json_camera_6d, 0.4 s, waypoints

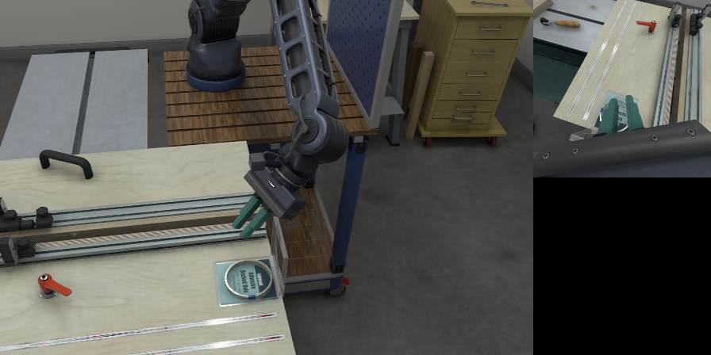R -44 94 996, -61 74 28, -59 -66 46, 15. Camera 888, 3 -76 -65
{"arm": {"position": [-0.044, 0.094, 0.996], "rotation": [-0.528, -0.122, -0.840, -0.586, -0.664, 0.465], "gripper": 0.015}}

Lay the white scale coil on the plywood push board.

{"arm": {"position": [-0.082, 0.134, 1.047], "rotation": [-0.576, 0.383, -0.722, -0.798, -0.457, 0.394], "gripper": 0.014}}
